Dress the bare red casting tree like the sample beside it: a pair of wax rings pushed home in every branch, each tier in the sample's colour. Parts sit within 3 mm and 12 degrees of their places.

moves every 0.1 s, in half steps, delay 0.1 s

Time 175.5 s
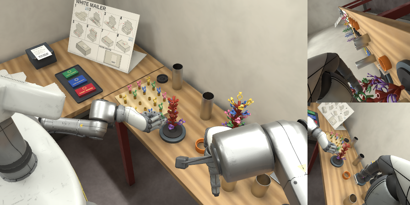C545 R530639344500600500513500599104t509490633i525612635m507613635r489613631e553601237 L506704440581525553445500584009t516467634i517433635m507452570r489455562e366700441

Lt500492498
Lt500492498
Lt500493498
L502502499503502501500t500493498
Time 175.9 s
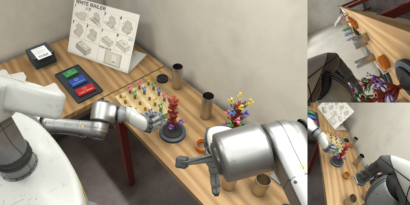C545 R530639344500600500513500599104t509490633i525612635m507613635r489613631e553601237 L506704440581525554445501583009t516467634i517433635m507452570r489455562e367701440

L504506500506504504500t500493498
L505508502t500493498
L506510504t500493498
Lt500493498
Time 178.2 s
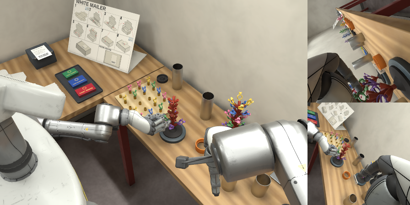C545 R531639344500600500513500599104t509490633i525612635m507613635r489613631e553601237 L509709441582520553446498584011t515469634i517432636m507452570r489455562e368703439

Li500499500
Lt500503500i500497500
Lt500502500
Lt500501500i500497500m500500502r500501503
Lt500499500m499499504r500501506
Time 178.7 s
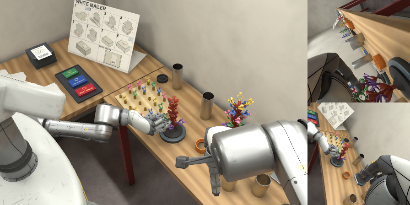C545 R531639344500600500513500599104t509490633i525612635m507613635r489613631e553601237 L509709441582520553446498584015t515471634i517430636m507452570r489455562e368703439

L495492498m499501507r500501506
L486480493r500501505
L477468488499500503500m500501504r500501504
L469460485495502509500m500500502
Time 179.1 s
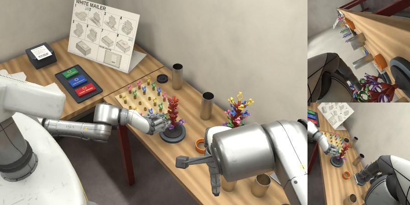C545 R531639344500600500513500599104t509490633i525612635m507613635r489613631e553601237 L508707441582520553446498584015t515471634i517427636m507453577r489456569e367702439

L471460493489502520500m500500502
L477464503480502533500m500500502
L486472517475502542500
L489480529474502544500
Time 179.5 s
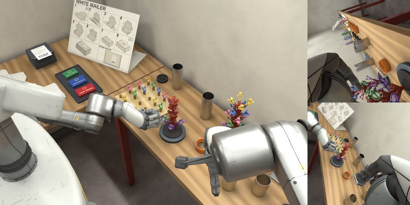C545 R530639344500600500513500599104t509490633i525612635m507613635r489613631e553601237 L502700439579536550447498585014t515471634i517427636m507453579r489457571e366688451

L492486536476502541500
L493490540480500535500
L497496543482500530500
L501502543483500525500
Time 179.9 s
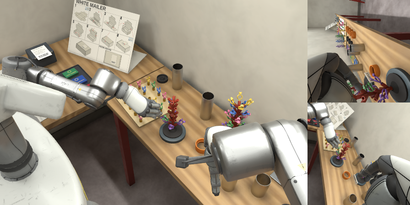C545 R531639344500600500513500599104t509490633i525612635m507613635r489613631e553601237 L500698447564565541449497586014t515471634i517427636m507453580r489457571e372660468

L504504544485498522500
L504508544487498521500
L507512545488498518500
L508516549489498516500
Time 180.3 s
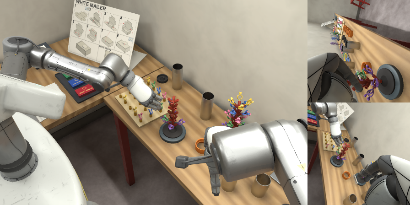C545 R530639344500600500513500599104t509490633i525612635m507613635r489613631e553601237 L500700456552579534448497586014t515471634i517427636m507453580r489457571e378645474

L511524554489498516500
L514530557489498516500
L514536553491498515500
L510540544494498511500
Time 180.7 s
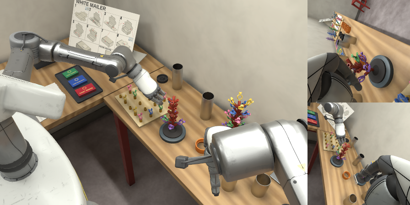C545 R530639344500600500513500599104t509490633i525612635m507613635r489613631e553601237 L503706468542587527448498585014t515471634i517427636m507453580r489457571e385643476

L507536530496498506500
L501530513
L499520503501500502500
hold
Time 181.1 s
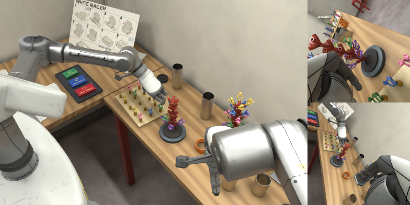C545 R531639344500600500513500599104t509490633i525612635m507613635r489613631e553601237 L504714475537590524447499585014t515471634i517427636m507453580r489457571e390648476

L499498498500500500500
hold
hold
L499522498
L499542498
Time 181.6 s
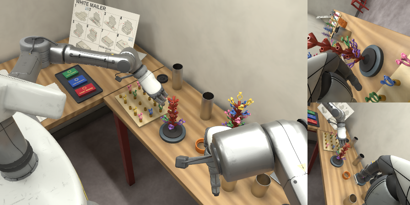C545 R530639344500600500513500599104t509490633i525612635m507613635r489613631e553601237 L504715475536590524447498585014t515471634i517427636m507453580r489457571e391648476

L499544498
L499532498
L497516499
hold
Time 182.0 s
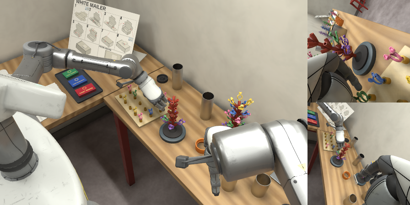C545 R531639344500600500513500599104t509490633i525612635m507613635r489613631e553601237 L505724475536590524447499585014t515471634i517427636m507453580r489457571e392653475

hold
hold
Lt500499500i499503499
Lt501496501i500506500
Lt501496500i500505500
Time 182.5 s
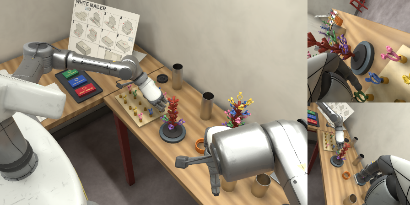C545 R530639344500600500513500599104t509490633i525612635m507613635r489613631e553601237 L504725475536590524447498585014t515470634i517428635m507453580r489457571e392654475

Lt501495500i501505500
Lt500497499i500503499
Lt501493498i501507498m500500498r500500498
L499496498t501493498i501508498m500500496r500500497
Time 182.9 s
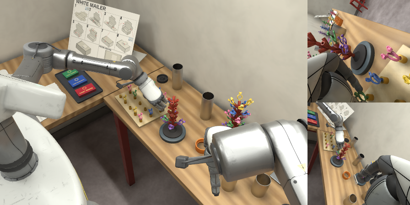C545 R530639344500600500513500599104t509490633i525612635m507613635r489613631e553601237 L504725475536590524447498585009t516467635i517432636m507453580r489457571e392654475

L499482498t501492498r500500497
L499464498t501493498m500500497r500500497
L498444495503498501500t501493498m500500497r500500497
L493434490504496505500t501493499m500500497r500500497
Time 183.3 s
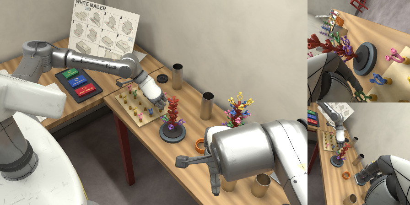C545 R530639344500600500513500599104t509490633i525612635m507613635r489613631e553601237 L504721475536590524447499585008t516467634i517433636m507453576r489457567e391652475

L488442477507492512500t501493499m500500497r500499497
L482456464512490519500t501493499m500500497
L480466454516486521500
L478470451517484523500t501493498m500499498r500499498
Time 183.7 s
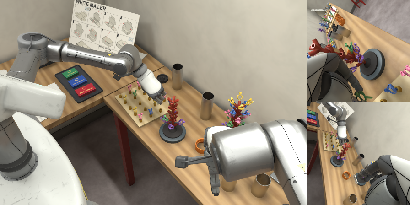C545 R530639344500600500513500599104t509490633i525612635m507613635r489613631e553601237 L502709470528591531443489582008t516467635i517433636m507453572r489456564e390644476

L477472442519482524500
L475476437520480526500
L473476433519478529500
L473478429520476531500
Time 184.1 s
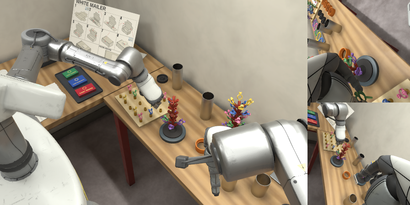C545 R530639344500600500513500599104t509490633i525612635m507613635r489613631e553601237 L496704459506588547437467570008t516467634i517433636m507452570r489455562e395642477

L472480425520474531500
L473482424520472531500
L474484422519472529500
L476486421517470530500e618496481
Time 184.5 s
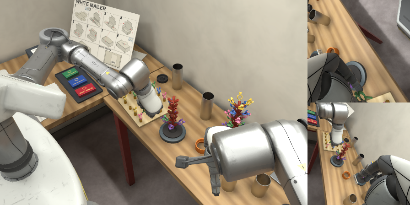C545 R531639344500600500513500599104t509490633i525612635m507613635r489613631e553601237 L489699445478579558435444551008t516467634i517433636m507452570r489455562e413642477

L478488420516468528500e622474475
L482488423517466523500e618452470
L487490425515464515500e609438465
L496492430513462510500e599438461
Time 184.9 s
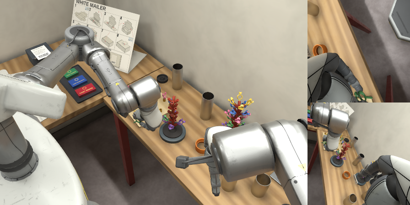C545 R531639344500600500513500599104t509490633i525612635m507613635r489613631e553601237 L484696428451564559437427527008t516467634i517433636m507452570r489455562e437637473

L506494439513460501500e589438454
L519498448517460488500e579438452
L532502464523464477500e571436452
L547502482528468468500e564434448
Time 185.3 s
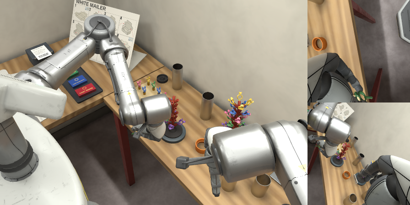C545 R531639343500600500513500599104t509490633i525612635m507613635r489613631e553601237 L485695415435558550433425500008t516467634i517433636m507452570r489455562e457623463

L556504499533474461500e560434443
L562508512537480460500e561444434
L568510525542486462500e563456429
L572512534543490464500e563462420
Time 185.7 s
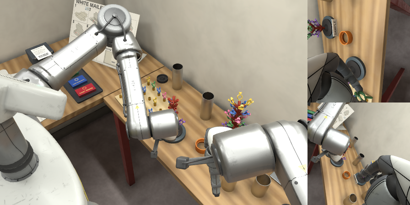C545 R531639343500600500513500599104t509490633i525612635m507613635r489613631e553601237 L497696414440561552420448469008t516467634i517433636m507452570r489455562e471610450

L572514540545494467500e564470411
L572514545547496473500e562494412
L567514549545498478500e552522429
L559516550538500483500e538538453
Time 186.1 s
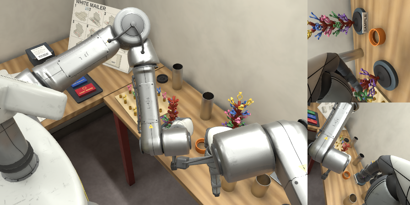C545 R531639343500600500513500599104t509490633i525612635m507613635r489613631e553601237 L514699423450554568415481451008t516467634i517433636m507452570r489455562e484604432

L540518546527500488500e524538474
L519518538516500493500
L499518529507502497500
L490516522
